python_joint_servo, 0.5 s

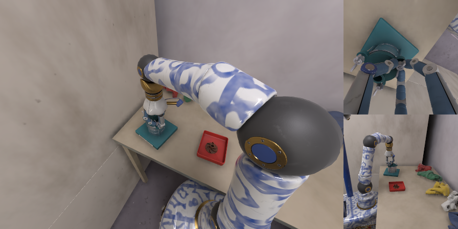R joints -17 8 29 97 -4 77 -112, 352 273 126, 0 -1 -100, -94 35 -1, 13, tips 0 -14 146, 10 8 146, -14 9 146. Torso joints 349. Base. Camera 19 163 553, 67 10 -73, 15 -99 0
arm.servo_j([-0.299, 0.138, 0.508, 1.688, -0.075, 1.336, -1.961])
arm.gripper.move(0.013)
arm.move_thumb(0.000, -0.014, 0.146)
arm.move_index(0.010, 0.008, 0.146)
arm.move_middle(-0.014, 0.009, 0.146)
torso.move(0.349)
base.move(0.000, 0.000, 0.000)

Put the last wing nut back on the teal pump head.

arm.servo_j([-0.300, 0.132, 0.507, 1.678, -0.076, 1.347, -1.952])
arm.gripper.move(0.042)
arm.move_thumb(0.000, -0.028, 0.146)
arm.move_index(0.027, 0.015, 0.146)
arm.move_middle(-0.029, 0.016, 0.146)
